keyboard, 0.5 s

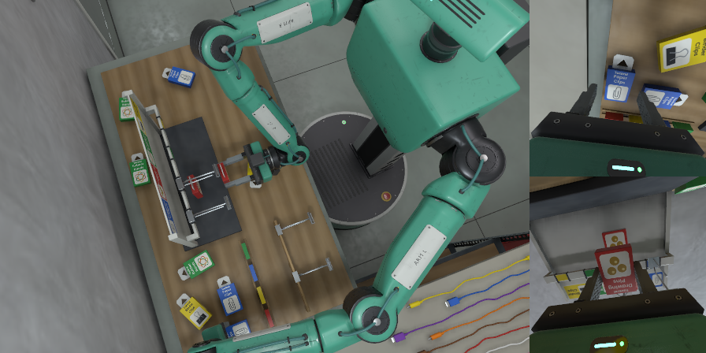R -101 1039 258, -94 2 -35, 35 0 -94, 51. L -85 1099 -185, 17 98 6, -35 0 94, 68. Base. Camera 2051, 1 97 24, 100 -1 0

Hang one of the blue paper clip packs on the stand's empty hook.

R> a16 f4 s7 x4 L> d8 f35 w5
